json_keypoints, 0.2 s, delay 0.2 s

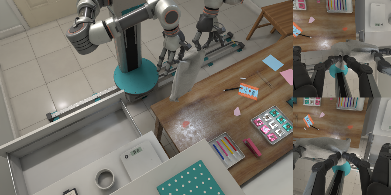R 608 -80 1151, 25 19 -95, 21 -97 -13, 0, tips 0 -10 145, 23 100 132, 0 7 145, -23 99 132. L 610 43 1163, 24 -19 -95, -15 -98 15, 1, tips 0 11 145, 23 -100 131, 0 -8 145, -23 -100 131. Base. Camera 1046 -501 1857, -42 25 -87, 50 87 1
{"right": {"points": [577.8, -102.2, 1265.1, 605.4, -70.3, 1152.3, 609.7, -89.6, 1149.7], "thumb": [0.0, -10.5, 145.1], "index": [23.0, 99.8, 131.7], "middle": [0.0, 7.2, 144.6], "ring": [-23.0, 98.9, 131.7]}, "left": {"points": [580.6, 65.5, 1277.5, 608.2, 32.5, 1164.9, 611.4, 53.0, 1161.7], "thumb": [0.0, 10.7, 145.0], "index": [23.0, -99.5, 131.0], "middle": [0.0, -8.0, 145.1], "ring": [-23.0, -100.1, 131.4]}, "base": [0.0, 0.0, 0.000]}

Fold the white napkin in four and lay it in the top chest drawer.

{"right": {"points": [534.1, -102.4, 1245.3, 544.1, -69.5, 1129.9, 548.2, -88.7, 1126.5], "thumb": [0.0, -7.8, 143.7], "index": [23.0, 102.3, 129.3], "middle": [0.0, 1.5, 141.9], "ring": [-23.0, 99.2, 132.3]}, "left": {"points": [536.2, 66.7, 1257.7, 546.6, 33.2, 1142.5, 549.2, 52.7, 1138.8], "thumb": [0.0, 7.6, 143.9], "index": [23.0, -99.7, 130.9], "middle": [0.0, -0.3, 141.8], "ring": [-23.0, -99.3, 131.9]}}
